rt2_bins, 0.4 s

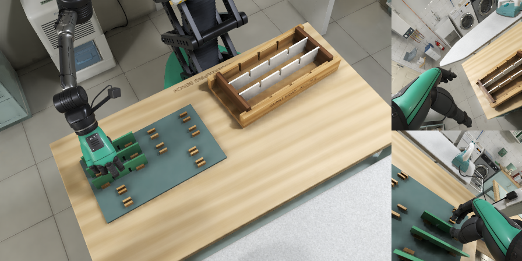R 596 -596 87, 0 1 -100, 100 -2 0, 14, tips 15 32 124, 24 61 125, 6 61 125, -10 40 66, -22 40 59. L 456 149 385, 0 0 -100, -100 0 0, 96, tips 15 12 123, 21 -106 124, 4 -106 125, -13 -107 122, -28 -104 102. Camera 1148 -562 1038, -48 18 -86, 50 86 -9

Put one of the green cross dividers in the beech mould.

0 128 129 111 127 128 128 221 128 129 128 128 127 128 128 127 128 128 128 128 128 128 128 128 128 128 128 128 128 0 128 128 128 128 128 128 128 128 128 128 128 128 128 128 128
